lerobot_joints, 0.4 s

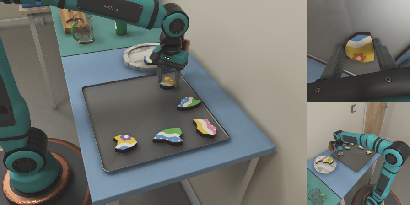R joints 13 -5 114 0 71 -52, 576 -119 27, 0 0 -100, -63 78 0, 51. Camera 158 -808 589, 36 68 -64, 89 -45 3
{"j1.pos": 13.0, "j2.pos": -5.0, "j3.pos": 113.8, "j4.pos": -0.1, "j5.pos": 71.0, "j6.pos": -52.0, "grip.pos": 46}

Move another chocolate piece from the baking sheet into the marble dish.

{"j1.pos": 12.9, "j2.pos": -5.3, "j3.pos": 112.9, "j4.pos": 0.0, "j5.pos": 72.2, "j6.pos": -51.9, "grip.pos": 43}
